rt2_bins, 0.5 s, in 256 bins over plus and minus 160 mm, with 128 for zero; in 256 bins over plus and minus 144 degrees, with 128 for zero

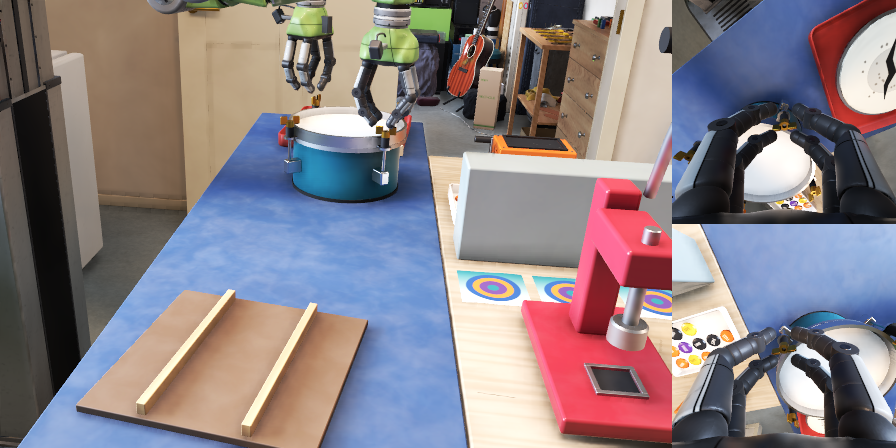R 625 -122 168, 0 0 -100, -97 24 0, 15, tips 18 -16 147, 18 15 147, -18 16 146, -18 -15 146. L 469 103 169, 0 0 -100, 53 85 0, 16, tips 18 16 147, 18 -16 146, -18 -16 147, -18 16 147. Base. Camera 625 -1258 459, -6 92 -40, 100 8 4

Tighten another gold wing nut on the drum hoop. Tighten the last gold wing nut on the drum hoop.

0 141 132 122 128 128 178 224 128 128 128 128 128 128 128 128 128 128 128 128 128 115 122 128 128 178 224 128 128 128 128 128 128 128 128 128 128 128 128 128 128 128
